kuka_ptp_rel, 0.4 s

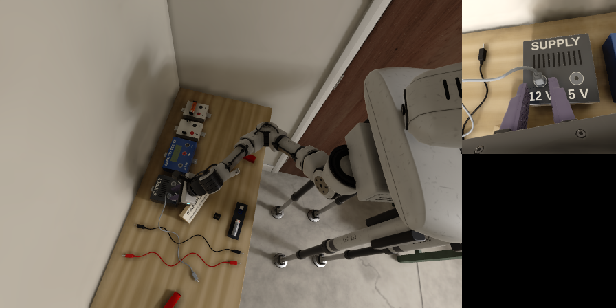R joints 64 60 -87 124 32 -85 54, 777 -2 87, 65 -2 -76, -4 -100 -1, 26. Torso joints 655. Base. Camera 623 292 1036, -6 -45 -89, -100 -3 8

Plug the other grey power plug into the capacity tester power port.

PTP_REL {A1 -13.42, A2 10.39, A3 0.44, A4 3.52, A5 3.96, A6 -25.26, A7 17.16}
